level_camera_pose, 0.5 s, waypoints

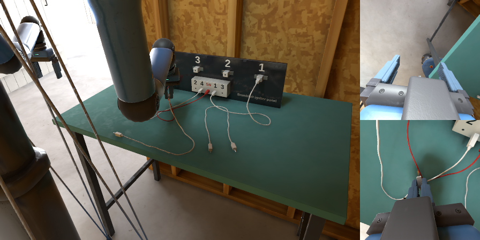R -79 467 950, -2 94 34, 100 1 3, 11. L -638 415 1124, 0 100 0, 98 0 -21, 94. Base. Camera 546, -4 53 85, 100 7 0
R480617488498594534600501503011 L341604531500600500598500479094 B500500500

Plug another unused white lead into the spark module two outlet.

R502620504517594530588500452000
